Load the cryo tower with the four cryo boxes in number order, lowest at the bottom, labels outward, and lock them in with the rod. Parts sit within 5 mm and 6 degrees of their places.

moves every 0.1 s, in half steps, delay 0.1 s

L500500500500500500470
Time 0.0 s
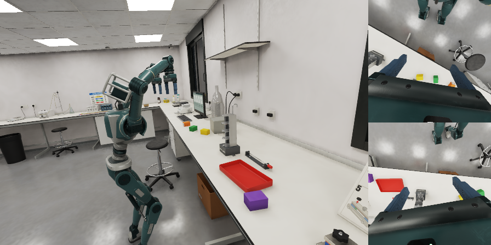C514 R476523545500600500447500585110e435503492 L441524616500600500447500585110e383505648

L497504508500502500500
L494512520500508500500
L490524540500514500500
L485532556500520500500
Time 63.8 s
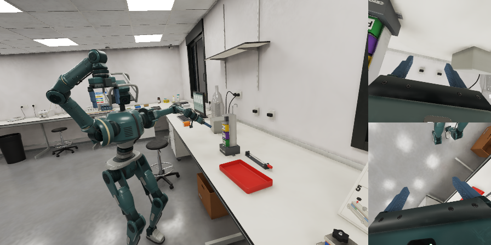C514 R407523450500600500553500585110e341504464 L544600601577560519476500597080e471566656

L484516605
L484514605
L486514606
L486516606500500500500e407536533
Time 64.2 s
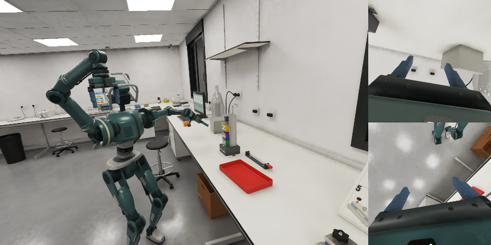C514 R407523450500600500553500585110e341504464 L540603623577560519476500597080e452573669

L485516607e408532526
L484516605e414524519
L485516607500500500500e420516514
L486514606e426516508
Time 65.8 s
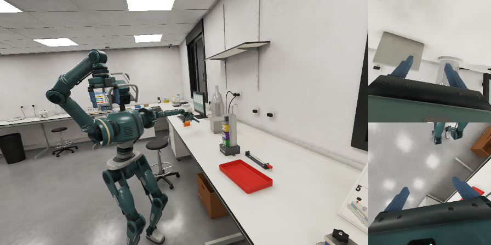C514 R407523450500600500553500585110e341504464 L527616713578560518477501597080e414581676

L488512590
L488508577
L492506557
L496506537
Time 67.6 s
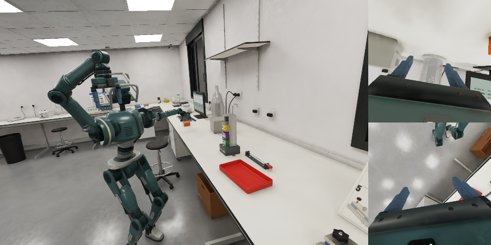C514 R410524454500600501549500587110e343504465 L516619743577560521473500596080e421586678

B472522550
B478518540
B488510522
hold
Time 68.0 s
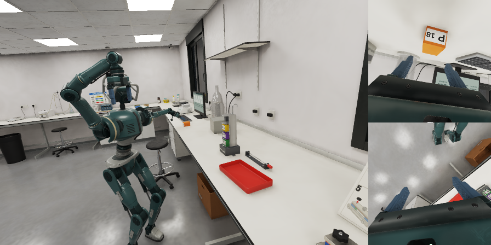C514 R417523473500600500537500593110e350504474 L484620773573561531461501592080e399586696

hold
L501498497
hold
hold
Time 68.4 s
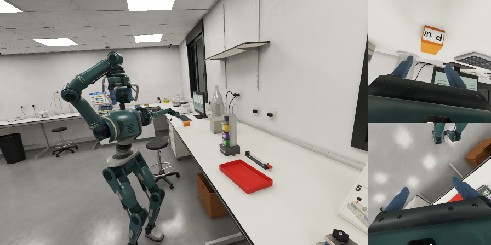C514 R418523472500600500537500593110e351504475 L484619772573560531461501592080e397586697

hold
hold
L506512499
L512524501500502500500
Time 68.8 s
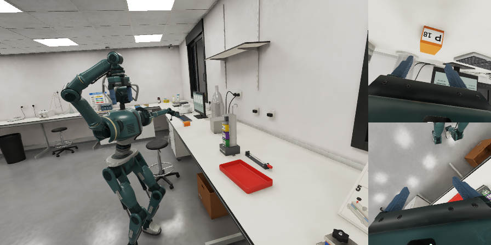C514 R418523473500600500537500593110e351504475 L484619773573560531461501592080e397586697

L518540500
L517552499502502499490
L511558499
L503558501
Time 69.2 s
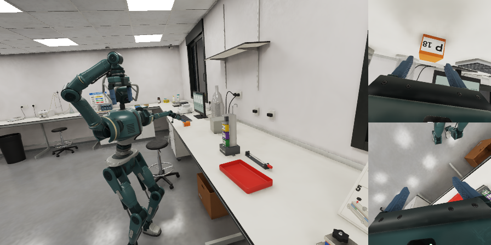C514 R418523473500600500537500593110e351504475 L487629772574560530462500592075e401590696

L500546500
L500532500
L500516500
hold
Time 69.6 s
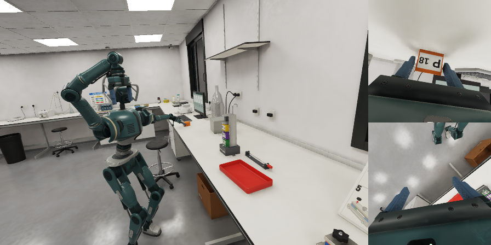C514 R418523473500600500537500593110e351504475 L488637772574560530462500592070e404595695

hold
L500498500500500500474
L500500500
hold
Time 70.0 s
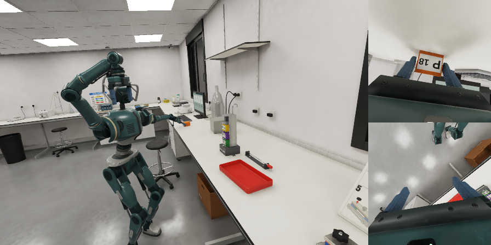C514 R418523473500600500537500593110e351504475 L488638772574560530462500592061e405595695

hold
hold
hold
L500484500
L500466500
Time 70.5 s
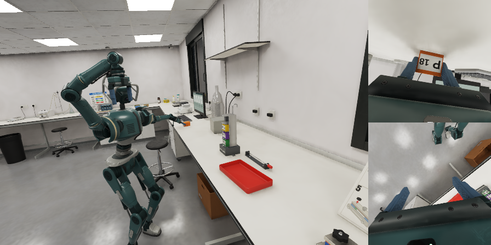C514 R418523473500600500537500593110e351504475 L488638772574560531462500592056e404595695

L504442494
L505428482
L509430454500502500500
L515442424
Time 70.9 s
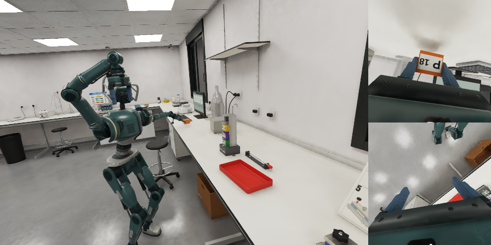C514 R418523473500600500537500593110e351504475 L488627771574560531462500592056e400590696

L519460405
L520474393500502500500
L521480390500504500500
L523482389
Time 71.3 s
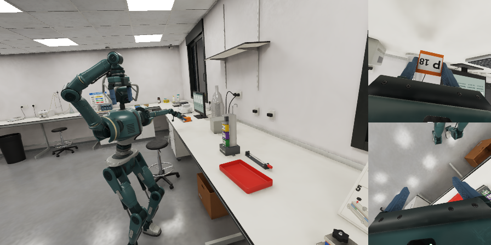C514 R418523473500600500537500593110e351504475 L492617753574560530462499593056e388582696

L524482389497504499500
L523480389e490494498
L521480390e495506498
L521480390500502500500e504508500
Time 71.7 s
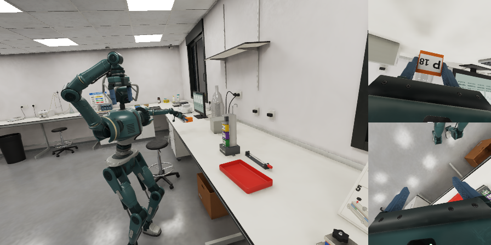C514 R418523473500600500537500593110e351504475 L496613729574560529465499593056e383578696

L521480390500504500500e514508502
L523478389e522506505
L522480392e532504507
L523480389500502500500e542502509
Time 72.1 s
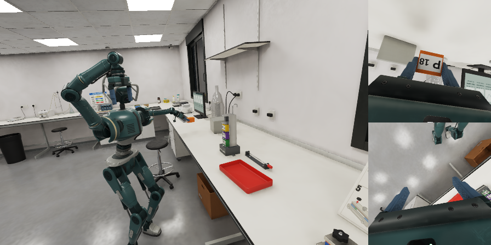C514 R418523473500600500537500593110e351504475 L501609706575560528466499594056e385579696

L522480392500504500500e551498509
L522480392e558498510
L522478392
L521480390500502500500
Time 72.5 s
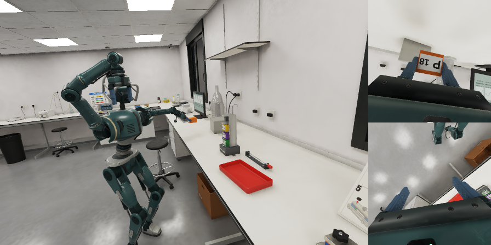C514 R418523473500600500537500593110e351504475 L506605683575560527467499594056e396579698

L521480390500504500500
L522480392
L521480390
L522480392500502500500
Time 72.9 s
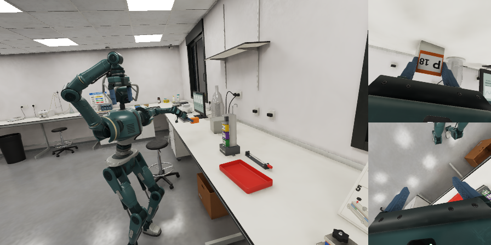C514 R418523473500600500537500593110e351504475 L511600660576560525469499595056e415575698

L521478390500504500500
L522480392
L521480390500504500500
L522480392e601460432
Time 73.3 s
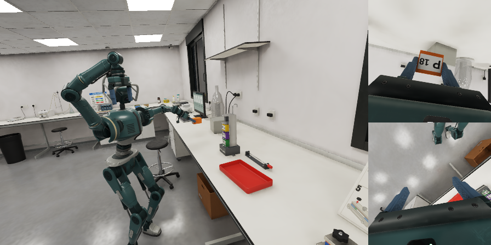C514 R418523473500600500537500593110e351504475 L515596637576560524470500595056e440568690

L522480392e597462420
L522476392500502500500e587464414
L520480389500504500500e579470409
L521478390e568470406
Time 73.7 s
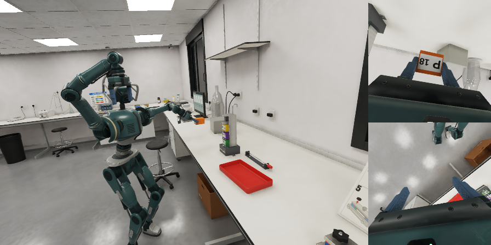C514 R418523473500600500537500593110e351504475 L520592614576561523471499596056e460561674

L521480390e559470401
L522478392500502500500
L521478390499504498500
L521480390499504498500
